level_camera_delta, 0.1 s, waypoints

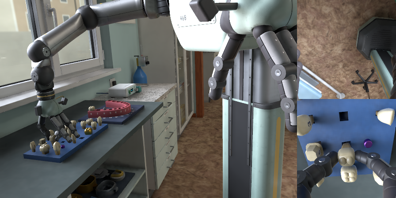R -383 343 891, -1 100 -1, 94 0 -35, 19, tips 0 -19 144, 23 93 137, 0 18 146, -23 93 137. L 132 92 324, 0 100 0, -43 0 90, 126, tips 0 76 145, 23 -74 147, 0 -74 147, -23 -74 147. Base. Camera 403, -2 24 97, 100 7 0

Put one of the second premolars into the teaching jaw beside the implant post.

R506451511500500500486t500508498i500495503m500489496r500495504 L500500500500500500500 B500500501
